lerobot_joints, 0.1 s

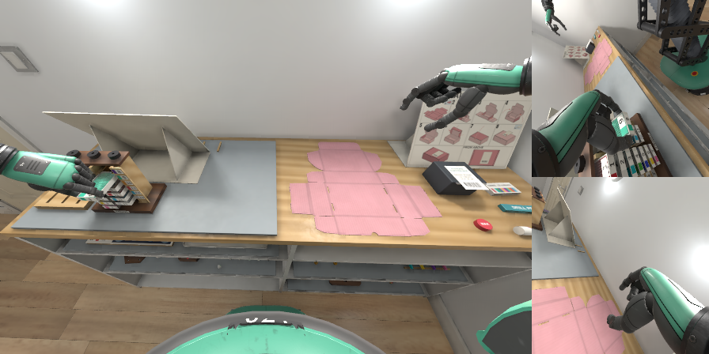R joints 24 102 -16 107 136 -43 -41, 473 -345 341, 28 22 -94, 72 60 35, 35, tips 15 12 124, 15 81 125, 7 44 74, -10 40 66, -21 39 60. L joints 67 98 -73 96 130 -73 -107, 374 455 179, 26 3 -96, 1 100 3, 27, tips 15 -17 124, 15 -75 125, 7 -45 63, -10 -42 56, -22 -42 51. Torso joints 336. Base. Head 0 45. Camera 100 0 542, 68 0 -74, 0 -100 0
{"right_j1.pos": 24.3, "right_j2.pos": 102.2, "right_j3.pos": -16.4, "right_j4.pos": 107.1, "right_j5.pos": 135.8, "right_j6.pos": -42.6, "right_j7.pos": -41.3, "right_grip.pos": 37, "right_thumb_x.pos": 15.4, "right_thumb_y.pos": 12.3, "right_thumb_z.pos": 124.2, "right_index_x.pos": 15.0, "right_index_y.pos": 81.2, "right_index_z.pos": 125.2, "right_middle_x.pos": 6.6, "right_middle_y.pos": 43.7, "right_middle_z.pos": 74.3, "right_ring_x.pos": -9.9, "right_ring_y.pos": 40.3, "right_ring_z.pos": 65.7, "right_little_x.pos": -21.1, "right_little_y.pos": 39.3, "right_little_z.pos": 59.5, "left_j1.pos": 66.5, "left_j2.pos": 98.0, "left_j3.pos": -72.6, "left_j4.pos": 95.9, "left_j5.pos": 130.5, "left_j6.pos": -72.5, "left_j7.pos": -106.8, "left_grip.pos": 28, "left_thumb_x.pos": 15.4, "left_thumb_y.pos": -17.4, "left_thumb_z.pos": 124.3, "left_index_x.pos": 15.4, "left_index_y.pos": -74.6, "left_index_z.pos": 125.3, "left_middle_x.pos": 6.5, "left_middle_y.pos": -44.7, "left_middle_z.pos": 63.1, "left_ring_x.pos": -10.3, "left_ring_y.pos": -42.3, "left_ring_z.pos": 55.7, "left_little_x.pos": -22.0, "left_little_y.pos": -42.0, "left_little_z.pos": 50.7, "t1.pos": 335.8, "forward.pos": 0.0, "left.pos": 0.0, "turn_left.pos": 0.0, "pan.pos": 0.0, "tilt.pos": 45.0}

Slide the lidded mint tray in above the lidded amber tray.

{"right_j1.pos": 24.3, "right_j2.pos": 102.2, "right_j3.pos": -16.4, "right_j4.pos": 107.0, "right_j5.pos": 135.8, "right_j6.pos": -42.6, "right_j7.pos": -41.3, "right_grip.pos": 37, "right_thumb_x.pos": 15.3, "right_thumb_y.pos": 12.4, "right_thumb_z.pos": 124.2, "right_index_x.pos": 15.0, "right_index_y.pos": 81.5, "right_index_z.pos": 125.3, "right_middle_x.pos": 6.6, "right_middle_y.pos": 43.7, "right_middle_z.pos": 73.6, "right_ring_x.pos": -10.0, "right_ring_y.pos": 40.3, "right_ring_z.pos": 65.5, "right_little_x.pos": -21.1, "right_little_y.pos": 39.0, "right_little_z.pos": 59.6, "left_j1.pos": 66.6, "left_j2.pos": 97.6, "left_j3.pos": -72.5, "left_j4.pos": 95.5, "left_j5.pos": 130.3, "left_j6.pos": -72.6, "left_j7.pos": -106.7, "left_grip.pos": 13, "left_thumb_x.pos": 16.2, "left_thumb_y.pos": -37.8, "left_thumb_z.pos": 120.3, "left_index_x.pos": 17.2, "left_index_y.pos": -54.0, "left_index_z.pos": 120.5, "left_middle_x.pos": 6.5, "left_middle_y.pos": -44.8, "left_middle_z.pos": 63.1, "left_ring_x.pos": -10.1, "left_ring_y.pos": -42.2, "left_ring_z.pos": 56.0, "left_little_x.pos": -21.4, "left_little_y.pos": -41.6, "left_little_z.pos": 50.9, "t1.pos": 335.8, "forward.pos": 0.0, "left.pos": 0.0, "turn_left.pos": 0.0, "pan.pos": 0.0, "tilt.pos": 45.0}
